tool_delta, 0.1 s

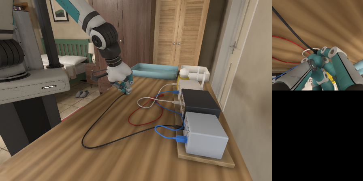R -45 242 549, 24 92 30, 58 -38 72, 25, tips 0 32 89, 8 0 144, -3 -12 124, 9 -14 107, -9 0 144. Base. Camera 1162, 0 40 92, 100 -1 0

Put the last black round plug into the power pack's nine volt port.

R466510501500493517507t500496511i482501488m490494484r504497486l517501488 B500500500
